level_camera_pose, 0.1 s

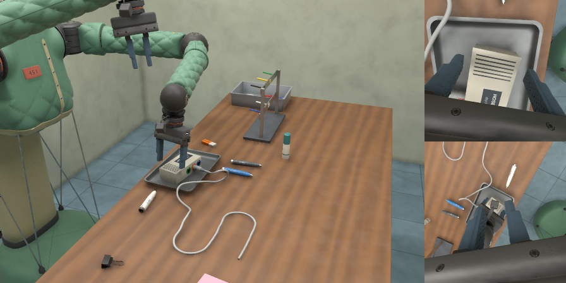R -186 298 1052, 14 98 -14, -96 9 -27, 26. L -141 656 1170, -9 99 -14, -83 0 56, 82. Camera 1530, 0 45 89, 100 1 0
R454574513514598486404509473026 L465664542491599486417500556082

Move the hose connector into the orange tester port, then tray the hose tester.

L465655543491599486417500556082
